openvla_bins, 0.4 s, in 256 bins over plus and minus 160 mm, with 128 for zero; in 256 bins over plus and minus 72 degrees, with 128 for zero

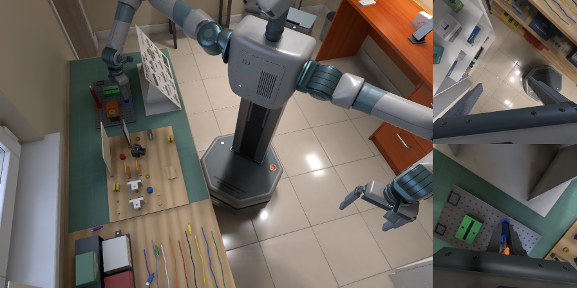R -486 -257 1449, -5 54 84, 62 68 -40, 17. L 476 232 878, -5 54 84, -87 -43 23, 128. Base. Camera 1928, 5 -54 -84

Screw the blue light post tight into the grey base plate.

128 129 131 128 128 128 1 128 128 128 128 128 128 255 128 128 128
